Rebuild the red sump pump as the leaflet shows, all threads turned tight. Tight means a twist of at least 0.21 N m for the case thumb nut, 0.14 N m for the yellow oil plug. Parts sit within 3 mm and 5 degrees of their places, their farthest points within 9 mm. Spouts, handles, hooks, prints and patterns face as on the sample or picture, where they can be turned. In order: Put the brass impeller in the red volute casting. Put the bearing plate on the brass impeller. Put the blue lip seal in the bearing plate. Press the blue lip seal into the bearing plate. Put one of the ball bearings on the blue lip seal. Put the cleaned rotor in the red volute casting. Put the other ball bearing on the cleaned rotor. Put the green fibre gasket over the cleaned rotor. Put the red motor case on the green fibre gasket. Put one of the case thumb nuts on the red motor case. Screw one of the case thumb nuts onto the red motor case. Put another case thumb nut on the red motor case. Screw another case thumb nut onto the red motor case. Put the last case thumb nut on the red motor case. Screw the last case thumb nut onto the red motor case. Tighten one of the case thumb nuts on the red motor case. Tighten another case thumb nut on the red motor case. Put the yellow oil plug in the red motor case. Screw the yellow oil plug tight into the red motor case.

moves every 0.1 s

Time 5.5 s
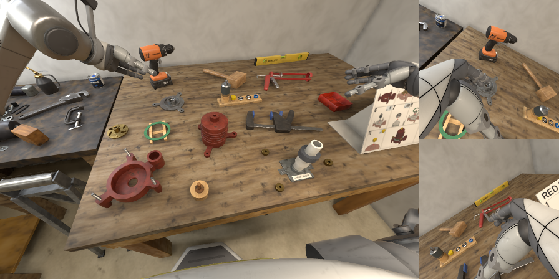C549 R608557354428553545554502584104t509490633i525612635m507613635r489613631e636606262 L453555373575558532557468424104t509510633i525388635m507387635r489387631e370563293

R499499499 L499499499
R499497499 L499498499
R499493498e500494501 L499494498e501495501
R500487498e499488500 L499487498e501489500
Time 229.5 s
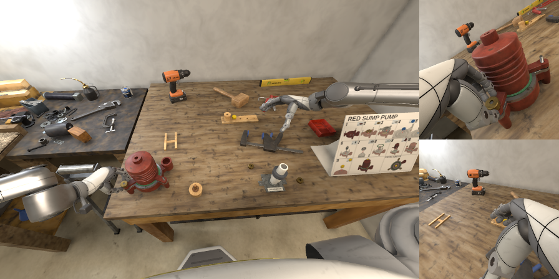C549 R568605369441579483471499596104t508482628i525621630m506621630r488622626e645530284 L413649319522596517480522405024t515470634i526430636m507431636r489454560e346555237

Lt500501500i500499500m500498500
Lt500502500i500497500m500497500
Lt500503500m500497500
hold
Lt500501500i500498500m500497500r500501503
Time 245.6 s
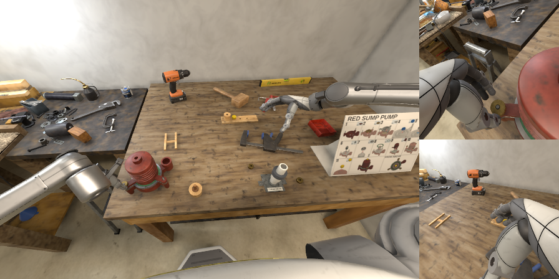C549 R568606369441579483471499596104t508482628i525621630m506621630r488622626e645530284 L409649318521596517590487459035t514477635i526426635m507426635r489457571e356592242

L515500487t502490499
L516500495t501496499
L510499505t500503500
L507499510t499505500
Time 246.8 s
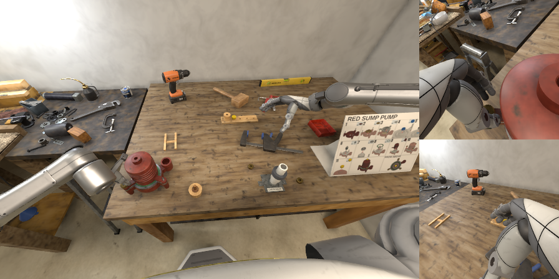C549 R568606369441579483471499596104t508482628i525621630m506621630r488622626e644530284 L411650322521596517590487459035t514478634i525426635m507427635r489457571e358595246

L494500487t501493500
L491499489
L491500489t502491499
L503500487t502489498
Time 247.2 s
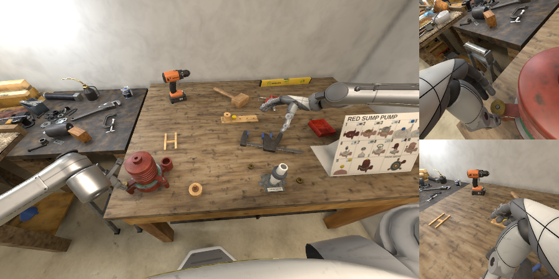C549 R568606369441579483471499596104t508482628i525621630m506621630r488622626e645530284 L409650318521596517590487459035t514477635i525426635m507426635r489457571e356592242

L515499487t502490498
L516500495t500497499
L510500505t499503501
L507500510t499505501
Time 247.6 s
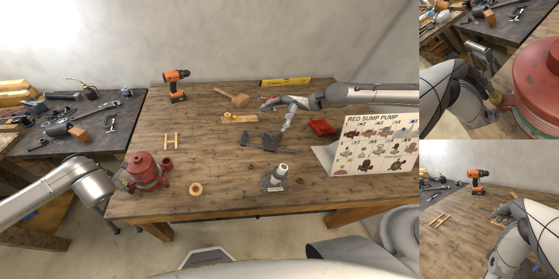C549 R568606369441579483471499596104t508482628i525621630m506621630r488622626e645530284 L414650316521596517591488460029t515469633i526421636m507426635r489457571e358595244

L506499511i500505499
L506499511i500506499
L505499510
L500500508i500501500m500505499
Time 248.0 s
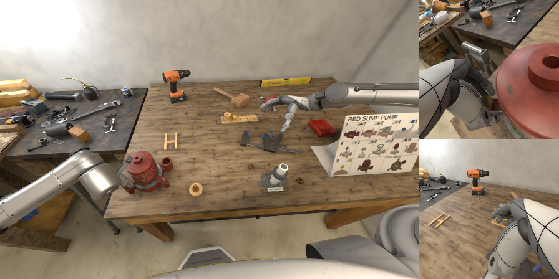C549 R568606369441579483471499596104t508482628i525621630m506621630r488622626e645530284 L416650321521596517591487460032t515473634i526427635m507422636r489457571e360597249

L494500504i500499500m500505499
L491500494m500504499
L492500486m500501500
L494499489m500499500
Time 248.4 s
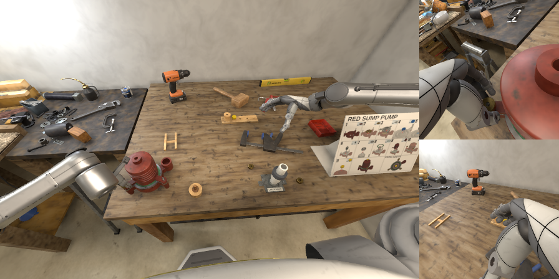C549 R568606369441579483471499596104t508482628i525621630m506621630r488622626e645530284 L413650320521596517590487459030t515473634i526426635m507427635r489457571e358595246

hold
hold
hold
hold
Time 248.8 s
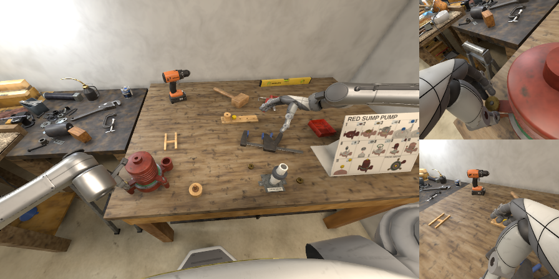C549 R568606369441579483471499596104t508482628i525621630m506621630r488622626e645530284 L413650319521596517590487459031t515473634i526426635m507426635r489457571e358595245

L499494498500505500500e496495496
L497487497500511500500e491485493
L496481495501513500500
L495477495501512500500
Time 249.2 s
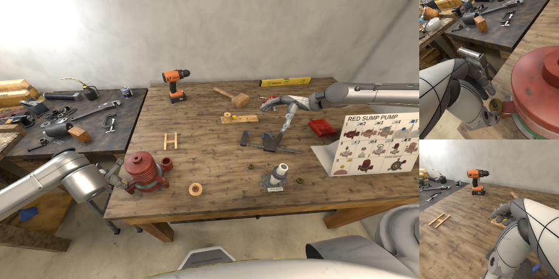C549 R568606369441579483471499596104t508482628i525621630m506621630r488622626e645530284 L412645318523596514584488448031t515473634i526426635m507426635r489457571e354588242

L495480496500510500500
L497486497500507499500
L498492498500503499500
L499497499500501500500
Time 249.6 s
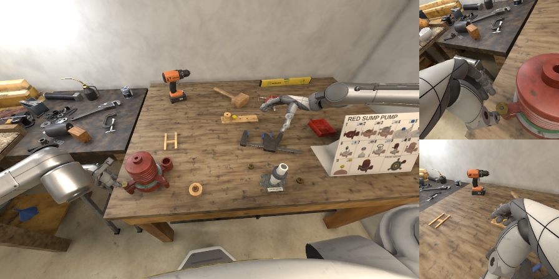C549 R568606369441579483471499596104t508482628i525621630m506621630r488622626e645530284 L411639317525596512578487439031t515473634i526426635m507426635r489457571e351580240

hold
hold
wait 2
L500489498t499504500i500496500m500496500
L500477498i500495500m500495500
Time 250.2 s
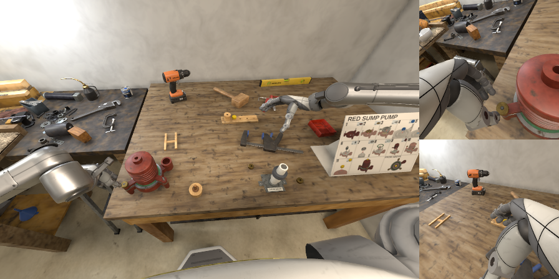C549 R568606369441579483471499596104t508482628i525621630m506621630r488622626e645530284 L411637317525596512578487439032t515473634i526426635m507425635r489457571e351579240

L500463499
L500453500
L504449501499502500500
L511449502499504501500
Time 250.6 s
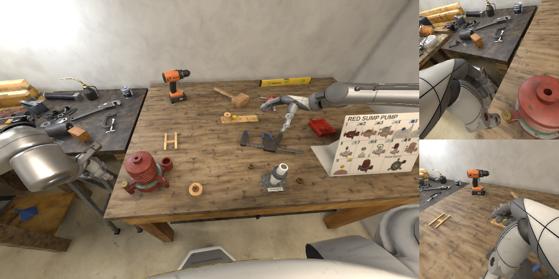C549 R568606369441579483471499596104t508482628i525621630m506621630r488622626e645530284 L411619317525596512578487438039t514477634i526421635m507421635r489457571e348568244

L525457505499507502500
L539468510499511503500e514504555
L548481513498514503500e521498565
L552492513498515504500e525489567
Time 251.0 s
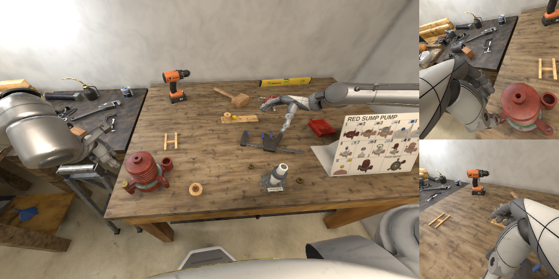C549 R568606369441579483471499596104t508482628i525621630m506621630r488622626e645530284 L426605321522597506568489427040t514477634i526421635m507421635r489457571e354566266

L553497512498515504500e529483565
L553498511498515503500e533478560
L553498511498516503500e538475556
L553498511499516504500e540479552
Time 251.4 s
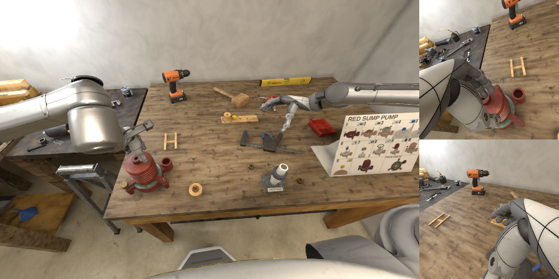C549 R568606369441579483471499596104t508482628i525621630m506621630r488622626e645530284 L450604326516599499550491414040t514477634i526421635m507421635r489457571e369557292

L553499512499515504500e543479548
L552499513499515503500e545486540
Re499503502 L552499512500515503500e545495534
L552499511501515503500e547498531
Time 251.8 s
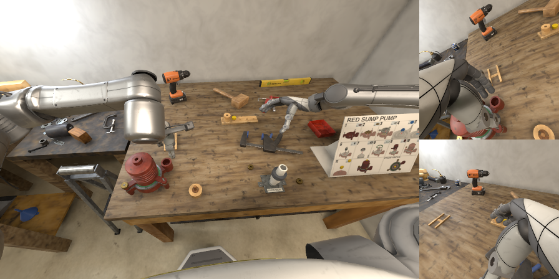C549 R568607369441579483471499596104t508482628i525621630m506621630r488622626e644530284 L473605331508600495530493405040t514477634i526421635m507421635r489457571e389551311

L552499511501516504500e548500527
L552498511501516504500e546500523
L552501511501515503500
L552503511501515503500
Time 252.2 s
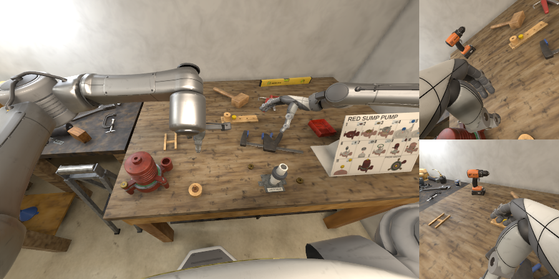C549 R567606369441579483471499596104t508482628i525621630m506621630r488622626e644530284 L496604336500600495507495400040t514477634i526421635m507421635r489457571e411550322

L550509511501516503500
L549515511502517503500
L545523510503517503500
L541530508503516503500e533519504
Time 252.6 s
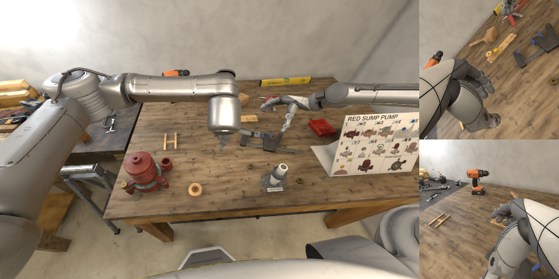C549 R567606369441579483471499596104t508482628i525621630m506621630r488622626e644530284 L517611341491600498482496402040t514477634i526421635m507421635r489457571e430551326

L539534507503515502500e533524501
L537536508504515502500
L536538507504515502500
L535539507503515502500
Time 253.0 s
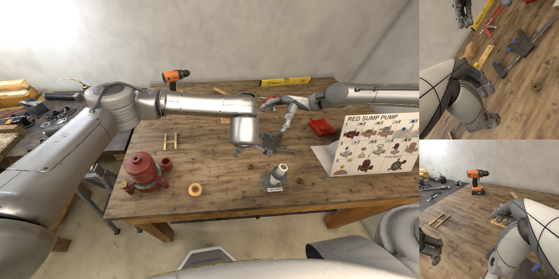C549 R567606369441579483471499596104t508482628i525621630m506621630r488622626e644530284 L532625344486599504463498407040t514477634i526421635m507421635r489457571e445559326

L535538507503516501500
L534537507503515501500
L530533506503513501500e527523492
L525527505503511501500e523520492
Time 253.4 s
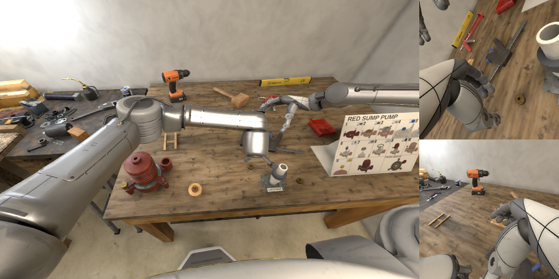C549 R567606369441579483471499596104t508482628i525621630m506621630r488622626e644530283 L549643348483598512441499419040t514477634i526421635m507421635r489457571e458567323

L518520503502508500500e517516493
L511512501501505500500e508517493
L504506500
hold
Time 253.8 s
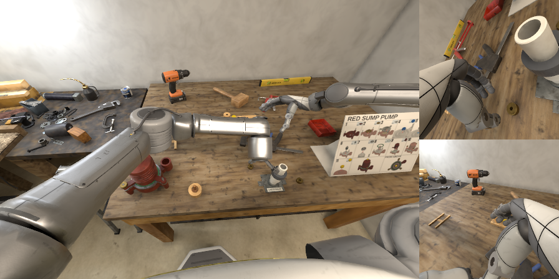C549 R567606369441579483471499596104t508482628i525621630m506621630r488622626e644530284 L555650349482597515434499425040t514477634i526421635m507421635r489457571e463573321

hold
hold
L499506499
L499515499
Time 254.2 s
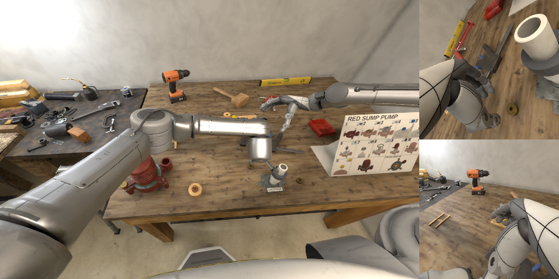C549 R567606369441579483471499596104t508482628i525621630m506621630r488622626e644530284 L555651350483597515434500425040t514477634i526421635m507421635r489457571e464574321

L499522499
L499525499
L499525498500501499500
L499521498
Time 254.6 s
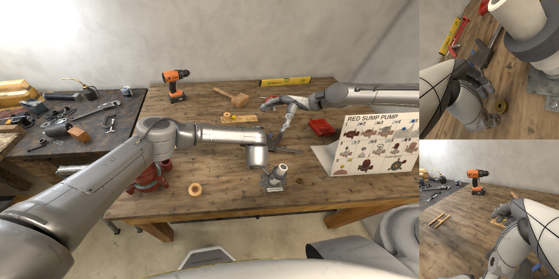C549 R567606369441579483471499596104t508482628i525621630m506621630r488622626e644530284 L555662350483597515434500425040t514477634i526421635m507421635r489457571e465580318

L499516498
L499510499
L499504499e502507497
hold
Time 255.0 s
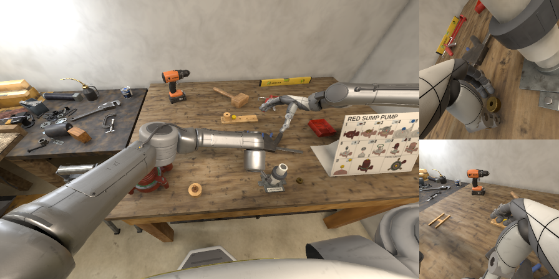C549 R567606369441579483471499596104t508482628i525621630m506621630r488622626e644530284 L556667350484598515434500425039t514477634i526422635m507421635r489457571e466583317

Li500500501
L499500499
Lt501497500m500501500
Lt501494500i500503500m500505500
Lt501495500i500505500
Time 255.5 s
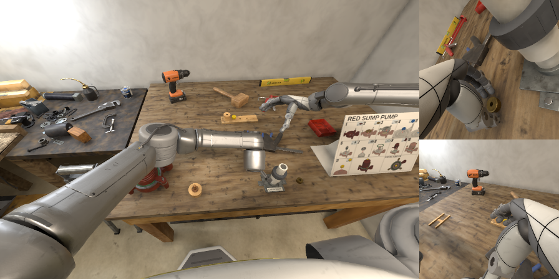C549 R567606369441579483471499596104t508482628i525621630m506621630r488622626e644530284 L556667350484598515434501425036t514474634i525422636m507422635r489457571e466583317

Lt501495500i500505500m500505500
L498501498t501496500i500506500m500505500
Lt501496500i500506499m500505500
Lt501496500i500507499m500505500
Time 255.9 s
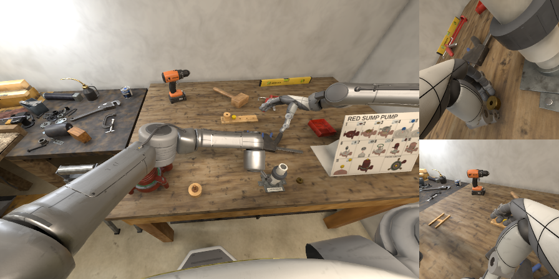C549 R567606369441579483471499596104t508482628i525621630m506621630r488622626e644530284 L556667350484598515434501425027t515470634i525425636m507428635r489457571e466583317

Lt501496500i500507499m500502500
Lt500501500i500505500m500499500
Li500502500
Lt501492498i500503499m500505499r500500499
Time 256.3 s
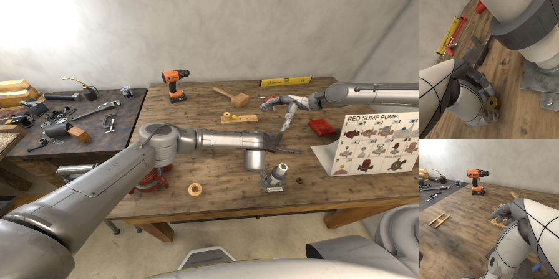C549 R567606369441579483471499596104t508482628i525621630m506621630r488622626e644530284 L556667350484598515434501425024t515469635i526429636m507429635r489457571e466583317

Lt502483495i499507498m499509497r500500497
L498500498t502477493i499510497m499511496
L498497498t502479493i499511497r500500497
L499493498t501481494m500510496r500500497
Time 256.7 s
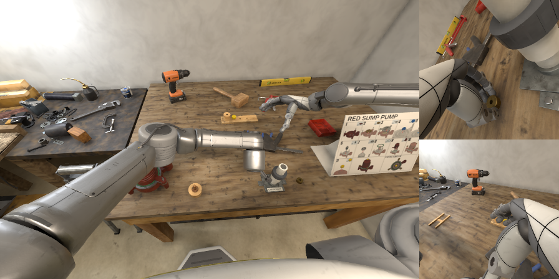C549 R567606369441579483471499596104t508482628i525621630m506621630r488622626e644530284 L555667350484598515434501425020t516466634i526429635m506431635r489457568e465583317

L499487499t501484495i498510497m500509496r500500497
L499484499t500488496i498508498m500508497r500499497
L499485499t500487496r500499497
L499488499t501485496r500499497
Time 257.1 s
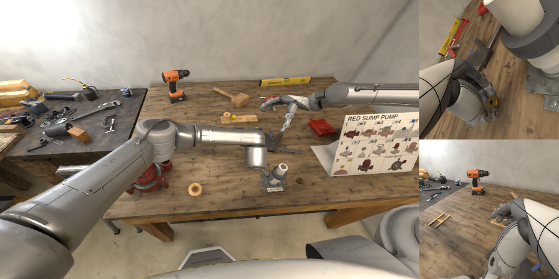C549 R567606369441579483471499596104t508482628i525621630m506621630r488622626e644530284 L555661350484598515434500425020t516467634i525430635m506431635r489456564e465579318

L499493498t501482494i499509497m500509496r500499497
Lt501480493i499510497m500510496
Lt501480493r500499498
Lt501480493r500499499
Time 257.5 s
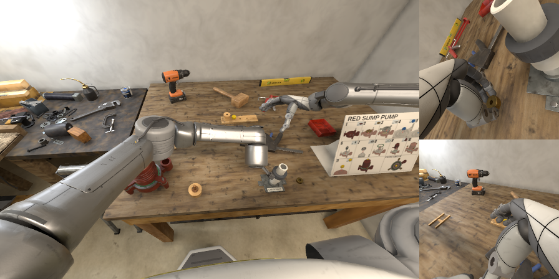C549 R567606369441579483471499596104t508482628i525621630m506621630r488622626e644530284 L555660350484598515434500425019t516466634i526430635m507431635r489455561e464578319

L498497499500499500500t501481494r500498499
L493491499500495500500t501481494
L487483500501490500500t501481494
L481476500501486500500t501481494e492493504
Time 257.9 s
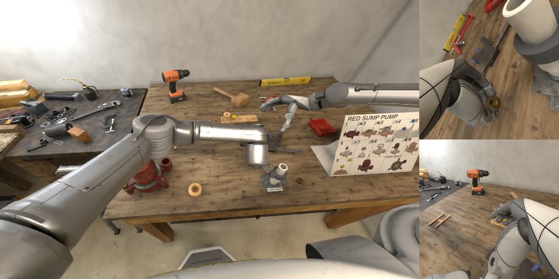C549 R567606369441579483471499596104t508482628i525621630m506621630r488622626e644530283 L553656350483598514440501420019t516466634i526430635m507431635r489453560e463576320

L477471500500483500500t501481494
L476470500500481500500t501481494
L476470501500481501500t500480494
L476469501499481501500t500480494
